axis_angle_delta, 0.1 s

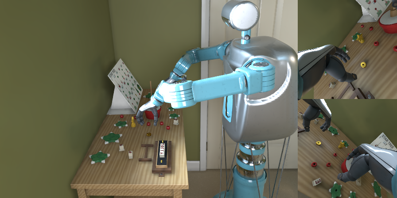R 447 -170 140, 0 1 -100, 100 0 0, 38, tips 15 11 124, 15 83 125, 6 44 74. L 529 16 95, -2 0 -100, -97 25 2, 54, tips 15 -12 125, 24 -81 125, 7 -81 125. Base. Camera 373 1208 729, 11 -92 -38, -99 -9 -7

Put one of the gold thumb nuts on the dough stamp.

right position: 0.4 -0.8 0.6; rotation: 0.00 0.00 1.00 0.5; gripper: 3.8; thumb: 0.0 0.0 0.0; index: 0.0 0.1 0.0; middle: 0.0 0.0 -0.1
left position: 0.6 -2.5 -0.2; rotation: -0.51 -0.79 -0.34 0.5; gripper: 5.4; thumb: 0.0 0.0 0.0; index: 0.0 0.0 0.0; middle: 0.0 0.0 0.0
base: 0.0 0.0 0.0
